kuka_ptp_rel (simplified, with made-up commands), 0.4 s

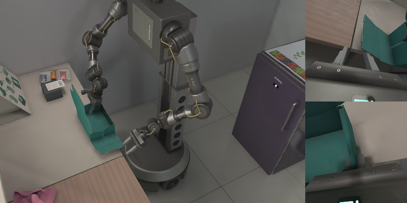R joints 37 22 -89 85 -28 -61 116, 439 -123 21, 40 -1 -92, -3 -100 0, 9. L joints -15 29 -42 90 29 -16 35, 382 268 28, 81 -7 -58, -2 -100 10, 50. Torso joints 909. Base. Camera 854 1274 1457, -39 -61 -69, -86 51 3

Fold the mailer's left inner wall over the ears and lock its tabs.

R: GRIP(0.0)
L: PTP_REL {A1 0.21, A2 5.73, A3 1.39, A4 14.82, A5 -11.67, A6 -9.38, A7 15.91}
L: GRIP(50.4)
